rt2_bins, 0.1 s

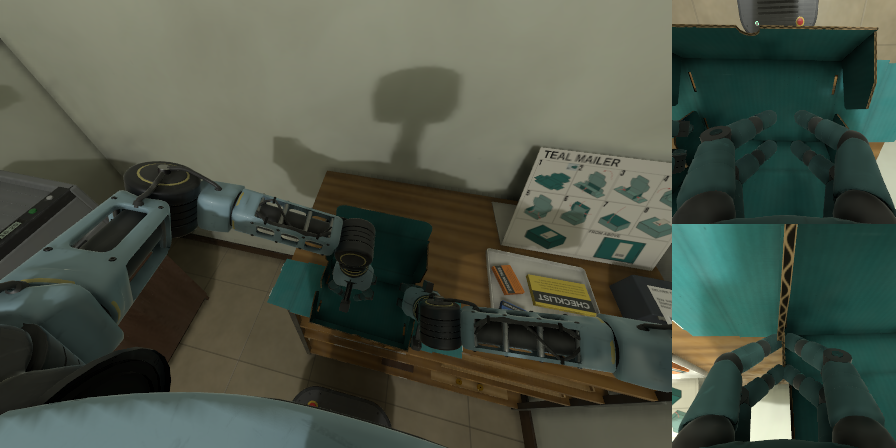R 413 -119 921, 56 2 -83, 1 100 4, 0, tips 19 -8 130, 19 6 131, -19 4 128, -19 -5 128. L 381 36 952, 5 -2 -100, 3 100 -2, 17, tips 19 18 129, 19 -15 129, -19 -15 129, -19 15 129. Base. Camera 124 17 1545, 59 14 -79, 23 -97 0

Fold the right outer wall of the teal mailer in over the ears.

0 128 128 128 128 128 128 255 128 128 128 128 128 128 128 128 128 128 128 128 128 147 129 128 128 128 200 128 129 128 128 125 129 128 125 129 128 131 129 128 128 128
